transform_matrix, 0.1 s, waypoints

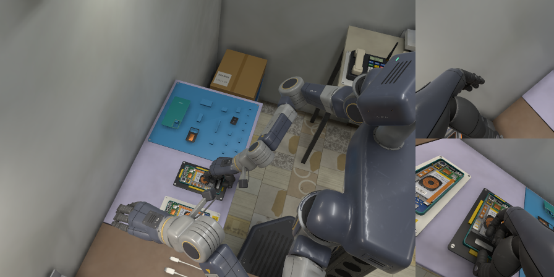R 402 58 830, -3 13 -99, 98 21 0, 15, tips 17 26 106, 17 68 108, 7 44 74, -10 40 66, -21 39 59. L 453 390 1157, 26 0 -97, -97 0 -26, 96, tips 15 12 123, 21 -106 124, 4 -106 125, -12 -107 122, -28 -104 102. Base. Camera 195 613 2029, 23 -50 -84, -88 -48 4
right matrix: -0.203 0.979 -0.028 0.402 0.970 0.205 0.133 0.058 0.135 0.000 -0.991 0.830; gripper: 0.015; thumb: 0.017 0.026 0.106; index: 0.017 0.068 0.108; middle: 0.007 0.044 0.074; ring: -0.010 0.040 0.066; little: -0.021 0.039 0.059
left matrix: -0.002 -0.966 0.258 0.453 -1.000 0.002 -0.001 0.390 0.000 -0.258 -0.966 1.157; gripper: 0.096; thumb: 0.015 0.012 0.123; index: 0.021 -0.106 0.124; middle: 0.004 -0.106 0.125; ring: -0.012 -0.107 0.122; little: -0.028 -0.104 0.102
base: 0.000 0.000 0.000

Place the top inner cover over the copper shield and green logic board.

right matrix: -0.211 0.977 -0.033 0.407 0.967 0.213 0.139 0.049 0.143 -0.003 -0.990 0.850; gripper: 0.016; thumb: 0.017 0.024 0.106; index: 0.017 0.070 0.108; little: -0.022 0.039 0.059
left matrix: 0.000 -0.965 0.261 0.452 -1.000 0.002 0.007 0.390 -0.007 -0.261 -0.965 1.158
